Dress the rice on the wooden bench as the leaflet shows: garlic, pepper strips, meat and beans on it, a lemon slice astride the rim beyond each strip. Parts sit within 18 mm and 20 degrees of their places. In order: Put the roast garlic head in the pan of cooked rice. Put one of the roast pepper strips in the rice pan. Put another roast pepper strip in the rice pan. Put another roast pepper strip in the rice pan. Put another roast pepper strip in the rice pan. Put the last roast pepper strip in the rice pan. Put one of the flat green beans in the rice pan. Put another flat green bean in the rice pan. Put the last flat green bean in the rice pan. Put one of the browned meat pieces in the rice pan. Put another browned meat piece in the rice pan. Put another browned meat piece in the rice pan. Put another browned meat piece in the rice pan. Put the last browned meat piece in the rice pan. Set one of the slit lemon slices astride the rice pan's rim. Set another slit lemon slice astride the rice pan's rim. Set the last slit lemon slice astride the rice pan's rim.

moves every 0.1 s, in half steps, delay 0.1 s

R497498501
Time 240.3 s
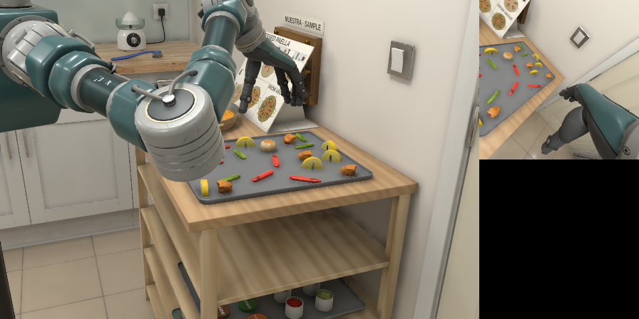C522 R516563488499600499582501557096t515488623i521606624m504606625r487607622l472604602e482547399

hold
Ri501500500r500489501l500498501
R496498502i502500500m501500500r500458494l502476507
Ri502500500m502500500r502437467l506446496
Rm502500500r503451448l507440468
Rl505463455
Rl501490465
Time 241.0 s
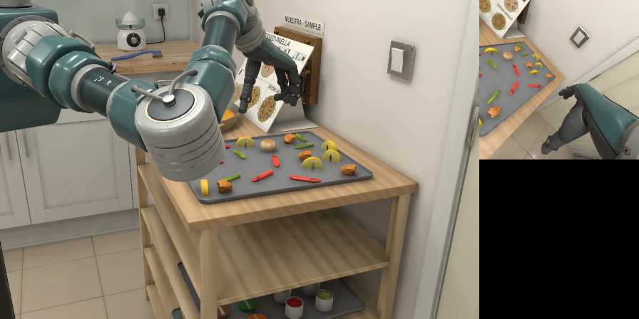C522 R516563488499600499582501557096t515488623i523605624m506606625r489543590l477549597e482547399

Rl500500486
Rr500500495l500501494
R497494501
R497482501e496478495
R496464502e498466496
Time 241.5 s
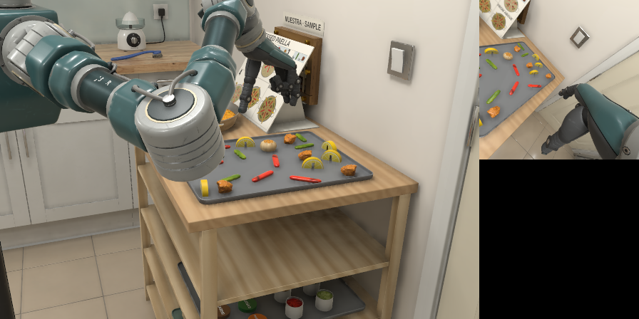C522 R516563488499600499582501557096t515488623i523606624m506606625r490540567l479539560e482546400

R496448502e500456500
R496446502e500456500
R499450502e498452496
R497458501e496454495
R496462502e496458495
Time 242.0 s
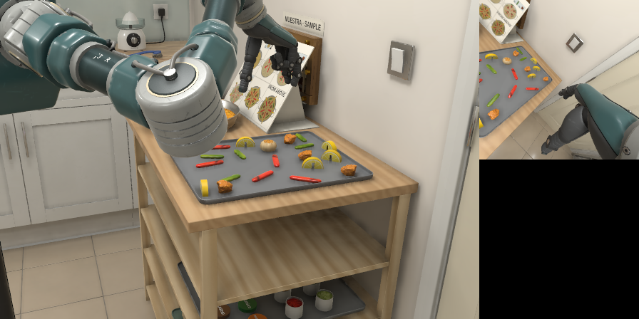C522 R516552488499600499582501557096t515488623i523606624m506606625r490540566l479539560e483538400

R496460502e496458495
R496458502e496454495
R496462502e494454491
R496478502e490458489
R497492501
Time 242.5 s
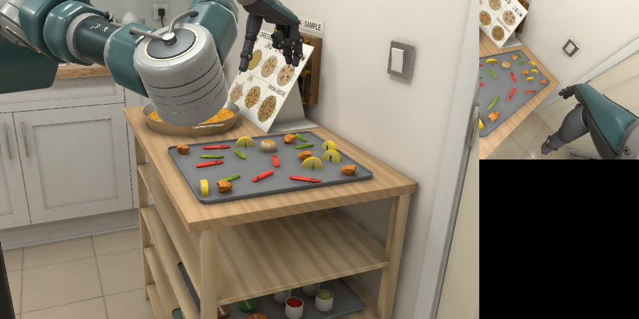C522 R516542488499600499582501557096t515488623i523606624m506606625r490540566l479539560e483528400

hold
R497498501
hold
hold
B501501500
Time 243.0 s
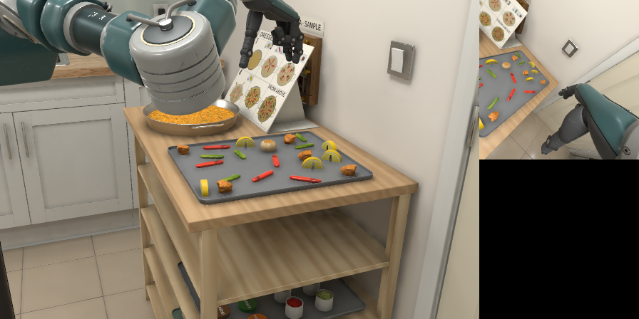C522 R516542488499600499582501557096t515488623i523606624m506606625r490540566l479539560e482525399

B503505501
B508513503
B513523506
B519533508
B524541510
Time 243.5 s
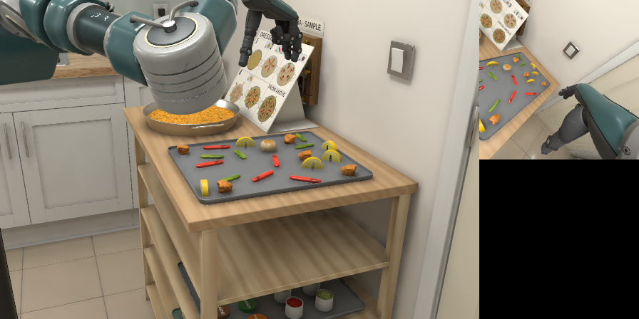C522 R516541493499600500582501558096t515488623i523606624m506606625r490540566l479539560e483525406

B528548511
B531553512
B533558513
B535561514
B536564515
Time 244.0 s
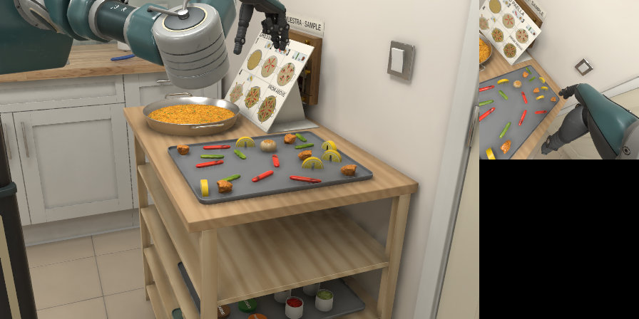C522 R513542527499600499579501561096t515488623i523606624m506606625r490540566l479539560e483525437

B537565516
B537565515
B536562515
B534559514
B531555513
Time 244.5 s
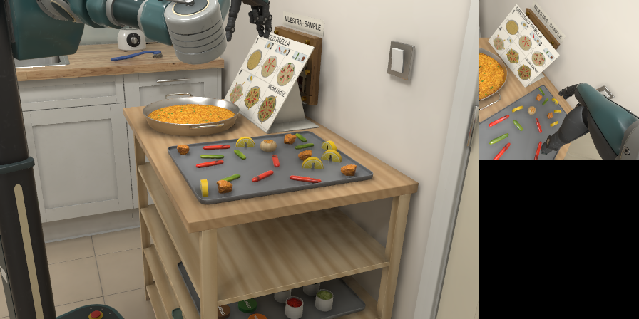C522 R506542571499600499576501565096t515488623i523606624m506606625r490540566l479539560e482525479

B528550511
B525543510
B521535509
B516527507
B511518504
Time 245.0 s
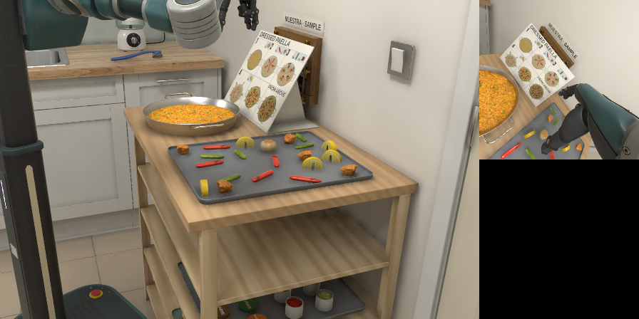C522 R500541603499600499574501568096t515488623i523606624m506606625r490540566l479539560e479524509

B505509502
hold
hold
hold
hold
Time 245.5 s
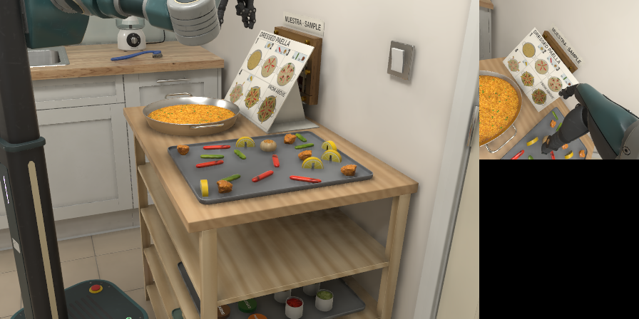C522 R499541608499600499573501568096t515488623i523606624m506606625r490540566l479539560e478524515

hold
hold
hold
hold
E496501
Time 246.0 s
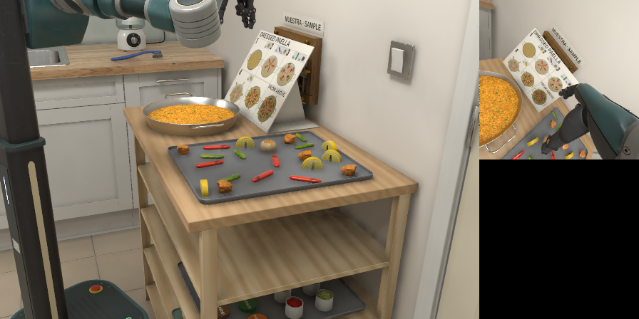C522 R499542609499600499573501568096t515488623i523606624m506606625r490540566l479539560e479525516

E476503
E444506
E411510
R496498502 E392513
E395513
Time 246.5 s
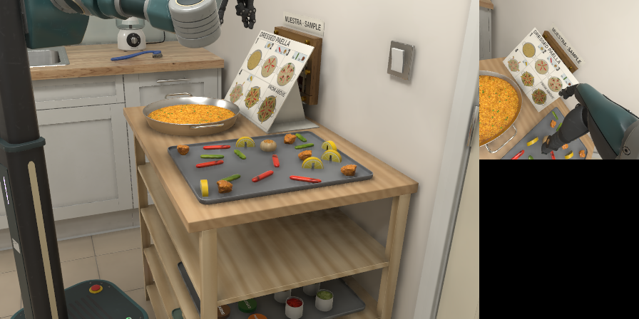C522 R499542609499600499573501568096t515488623i523606624m506606625r490540566l479539560e479525516

E419510
hold
hold
hold
hold
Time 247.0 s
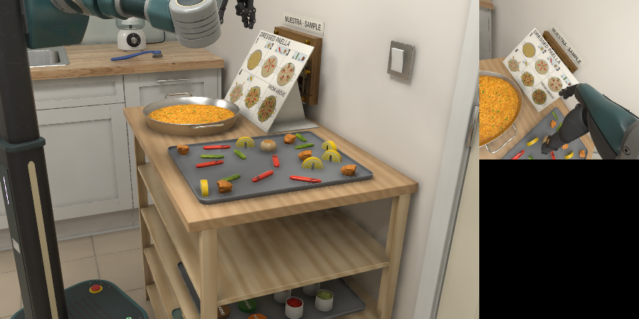C522 R499542609499600499573501568096t515488623i523606624m506606625r490540566l479539560e479525516

hold
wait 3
R493500505504500503500
R488500513507502507500
R483502522514504512500
R478502531520504519500
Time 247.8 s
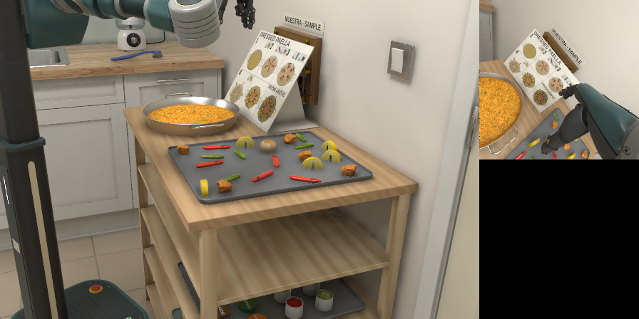C522 R498542610497600501573501568096t515488623i523606624m506606625r490540566l479539560e479525516

R471502538525506526500
R464498545530508532500e495500493
R459494551535512541500e493498489
R454488556540514548500
R452480558543518556500
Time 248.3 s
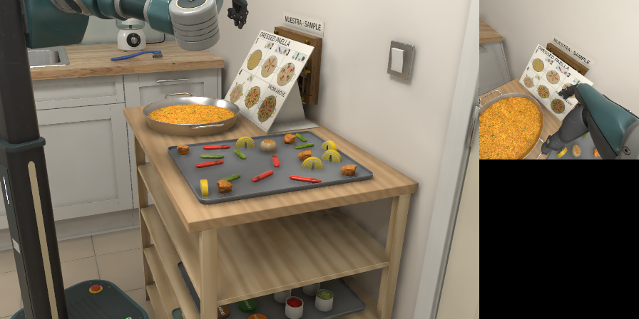C522 R490542621474594524577505564096t515488623i523606624m506606625r490540566l479539560e478527516

R451470560545522567500e493506493
R458460559546524575500e491504489
R464450556549526583500e489504488
R477440549550530594500e489510490
R492432541548532604500e489510488
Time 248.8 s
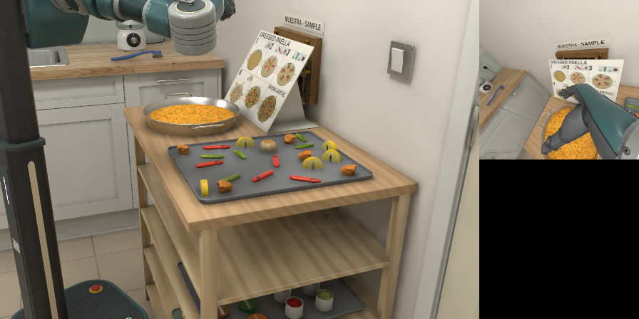C522 R479532636439550562579529554096t515488623i523606624m506606625r490540566l479539560e477529515

R514426532547534611500e489510488
R537426521549536618500e488510486
R561434508550536624500e487514488
R585448496551536628500e487516490
R604464480551536630500e487518492
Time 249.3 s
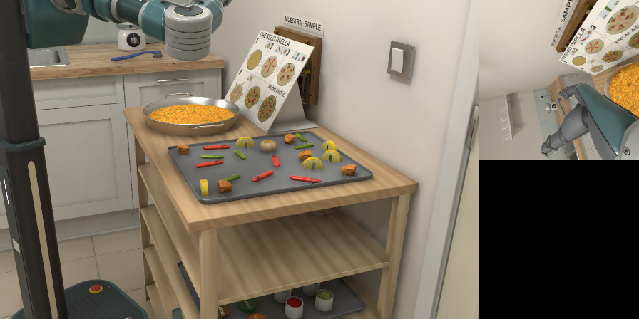C522 R485512644458461582544571556096t515488623i523606624m506606625r490540566l479539560e475532513

R614478465555536631500
R612486451561534627500
R601486441566532620500
R579484438568530610500
R555484441565528598500
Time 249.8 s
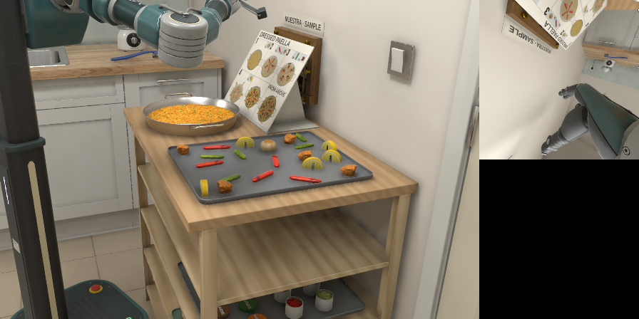C522 R516505633550430551488552584096t515488623i523606624m506606625r490540566l479539560e472536511

R532490446559524589500e497516504
R517506452551522582500e497518504
R506526456543520581500e497518504
R499548460537518582500e494520501
R499570460533520583500e492522501
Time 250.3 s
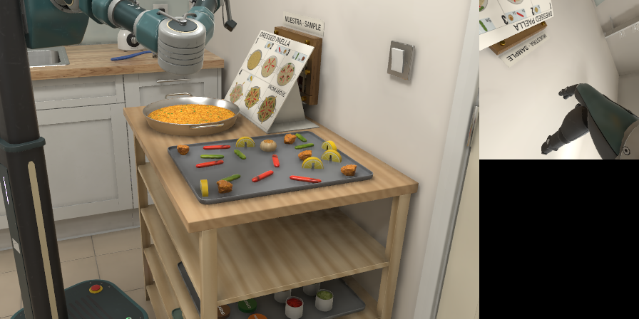C522 R528507618597476510489496599096t515488623i523606624m506606625r490540566l479539560e471539512

R506598456532524589500
R513624447535528596500e480536501
R519646436539536600500e469546492
R516654427541544598500e461548489
R504646426538548590500e457544486
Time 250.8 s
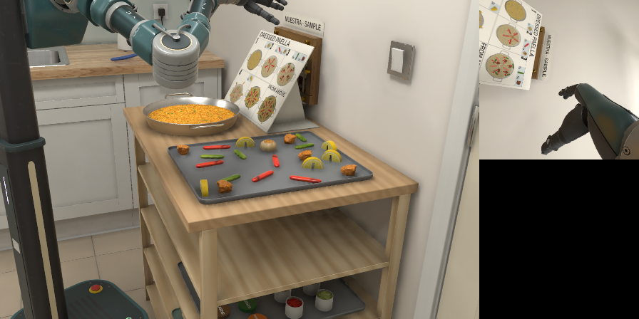C522 R530536605585552493526470592096t515488623i523606624m506606625r490540566l479539560e467547512

R492628428534546579500e456538484
R483612433529544571500e460532484
R478594440526542562500e463526487
R477576448521538551500e467518487
R476560456516530543500e471514488
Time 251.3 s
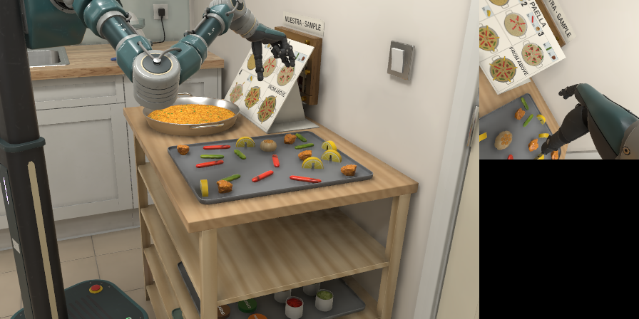C522 R527570588528596493575483564096t515488623i523606624m506606625r490540566l479539560e457557508

R479546465512524534500e477510491
R481532475507518523500e483508494
R488518486504512515500e490504497
R493508495e494502497
hold
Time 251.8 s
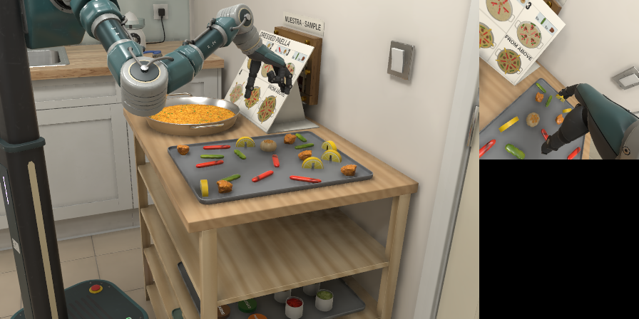C522 R522581580500600500589500546096t515488623i523606624m506606625r490540566l479539560e452559506

hold
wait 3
R496496501
hold
hold
hold
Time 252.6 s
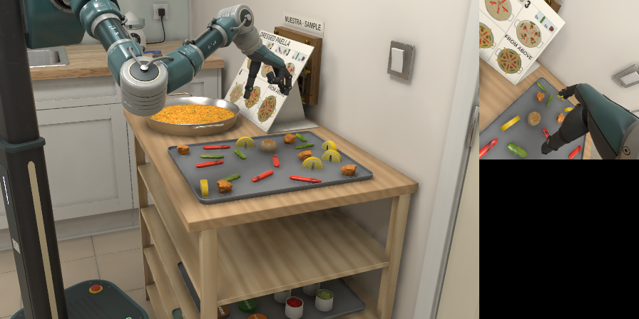C522 R521581580500600500589500546096t515488623i523606624m506606625r490540566l479539560e452559506

R498514502500498500500t500504501i500493501m500496500
R499532504500496500500t500509501i500488501m500491500
R503558508500492500500t500511501i500486501m500488500
R507574511500490500500t500513500i501488500m500488500
R507582511500488500500t500512500i501496500m500488500
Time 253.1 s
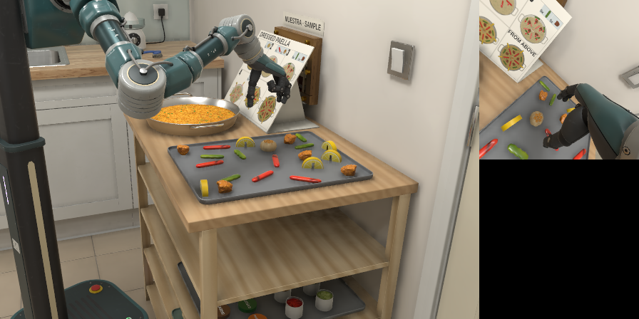C522 R522589581500600500587500549080t515498624i523591626m506596625r490540566l479539560e450561507

R507578511500488500500t500505500i500496500m500495500
R505564511500490498500t500505500i500497500m500495500
R501546508500492498500t500504500i500499500m500499500
R497524504t500511500i500497500m500496500r500501498l500500498
R498508500t500502500i500499500m500499500r500501500l501500500
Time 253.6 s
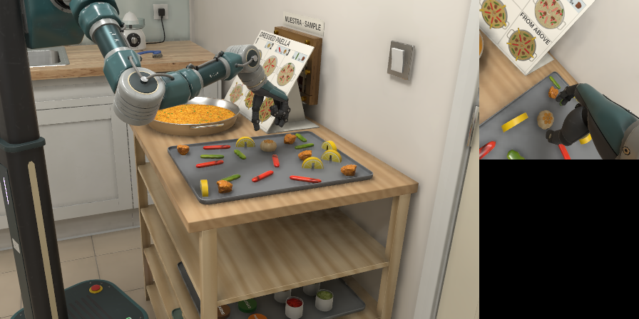C522 R524605583500600500582500557062t515509624i524586626m506586625r490540566l479539560e448565509

Rt500507500i500495500m500495500r500500499l500500499
Rt500496500i500500499m500499500r500500501l500500501
Ri500501500
Ri500502500m500502500
hold
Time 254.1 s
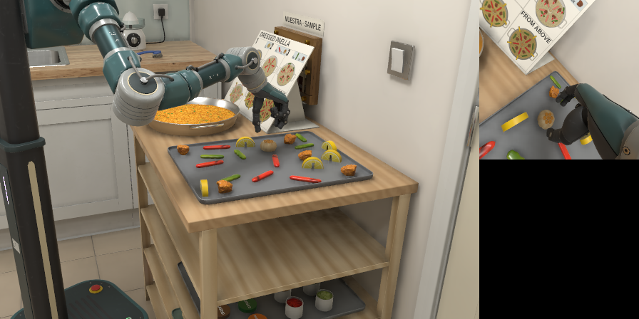C522 R524606583500600500582500557058t515511624i524584625m506583625r490541566l479539559e448566509

hold
R498520500
R500540500
R498556500
R498554500t500501500i500498500m500498500
R496546501t500505500r500500499l500500499
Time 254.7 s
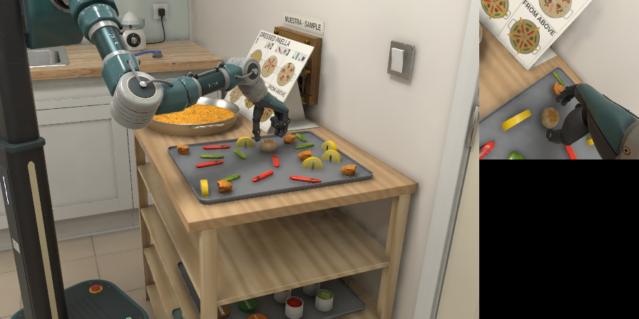C522 R524614583500600500582500557060t515510624i524584625m506584625r490541566l479539560e447568510

R498530502t500501500r500499500l501500500
R498514502
hold
R498498500
Rt500502500i500497500m500497500
Rt500505500i500495500m500495500
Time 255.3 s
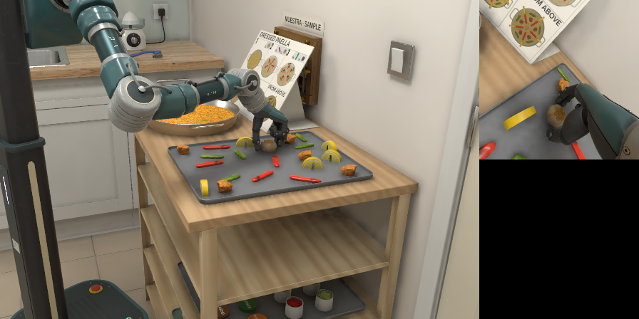C522 R524620583500600500582500557056t515511624i524583625m506583625r490540566l479539559e445570512

Ri500495500m500495500
Rt500504500i500495500m500495500
Rt500504500i500495500m500495500
Rt500504500i500495500m500495500
Rt500501500i500499500m500499500
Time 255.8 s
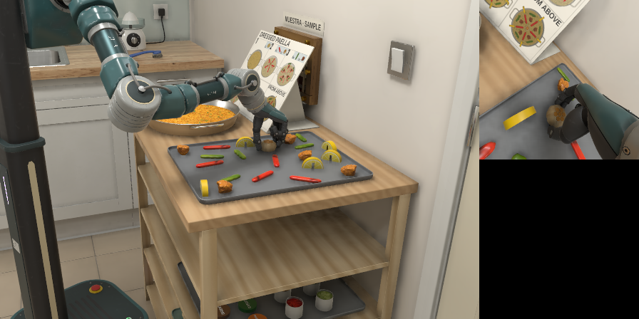C522 R524620583500600500582500557045t515516625i524575626m506576626r490540566l479539559e445570512

Rt500506499i499498499m500498499r500501498l500500499
Rt500508499r500500497l500500497
Rt500509499i500496500m500496499r500500497
Rt500507499i500496500r500500497l500500497
Rr500500497
Rr500500497l500501498
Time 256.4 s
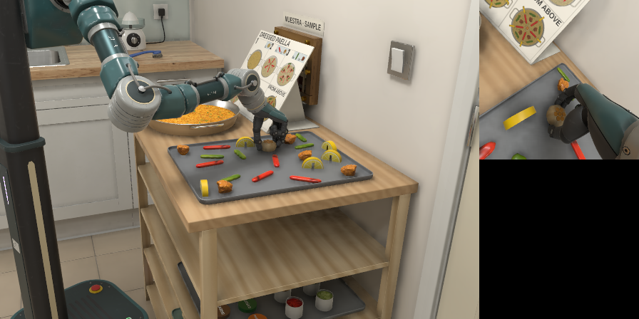C522 R524620583500600500582500557042t515517624i524575626m506575625r490540563l479539556e445570512

Rr500500497l501501498
R498490500
R498472500r499501498l500501498
R493448507500496500500
R481426520500486500500
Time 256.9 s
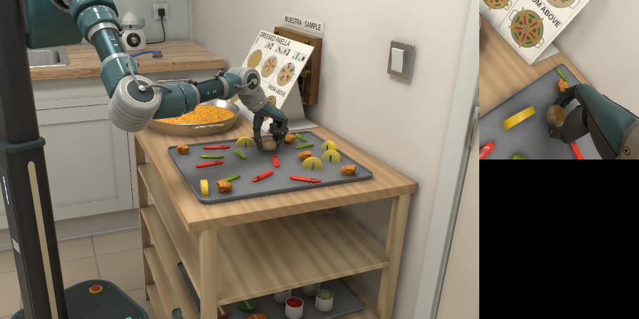C522 R524618583500600500582500557042t515517624i524574625m506575625r490540559l479540553e445570511

R462424539500478500500r500502499
R441442563500470500500
R426466581500466500500
R421478590500466502500
R421484590500466502500
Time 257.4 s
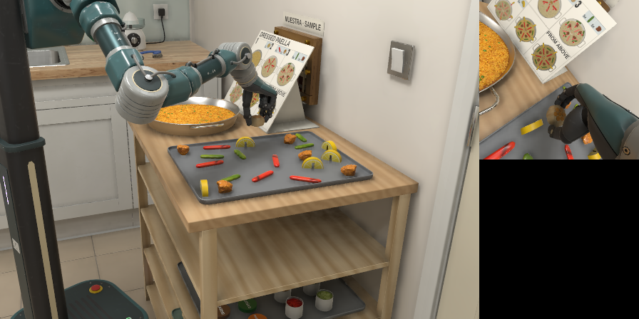C522 R514603594500600500570500572042t515517624i524574625m506575625r490542557l478541552e450564510

R419488590502466500500
R419492588502466500500
R417494590502466500500
R419496590500464500500
R419498590500464500500
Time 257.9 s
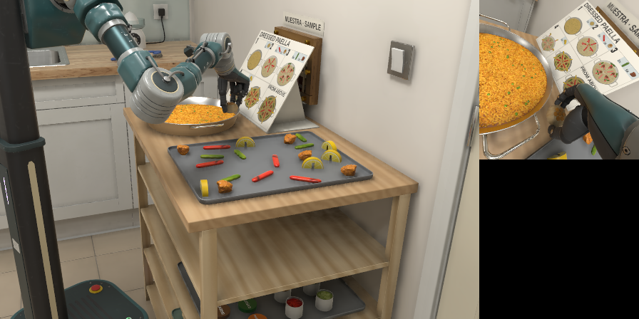C522 R494601616500600500546500589042t515517624i524574625m506575625r490542557l478541552e457568519

R419498588500466500500
R417498588502466502500e510540578
R417502588502466502500
R419512588502466500500
R433532574500468500500
